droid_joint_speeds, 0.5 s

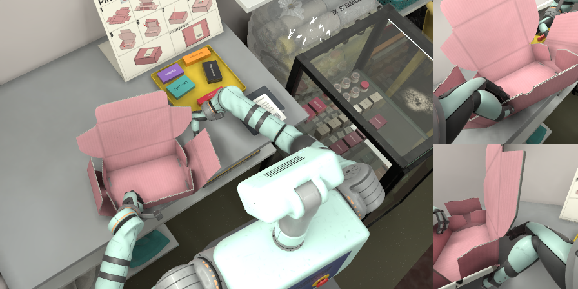R joints 45 18 -24 61 112 -77 12, 521 -15 904, -47 63 -61, 79 61 3, 81, tips 13 -10 103, 18 89 104, 3 89 105. L joints 5 45 -19 131 57 -79 69, 379 192 902, -2 -34 -94, -100 7 0, 0, tips 13 -35 103, 18 -45 104, 3 -48 104. Torso joints 300. Base. Camera -184 380 2340, 39 -30 -87, -50 -86 7

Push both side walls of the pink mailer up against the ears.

[0.13, -0.06, 0.07, -0.33, 0.18, -0.17, -0.24, 0.00, -0.001, 0.000, 0.002, 0.000, 0.000, 0.000, 0.000, 0.000, 0.000, -0.03, -0.23, -0.14, 0.14, -0.32, -0.30, 0.38, 1.00, 0.003, 0.000, -0.001, 0.000, 0.000, 0.000, 0.000, 0.000, 0.000, 0.000, 0.000, 0.000, 0.000]
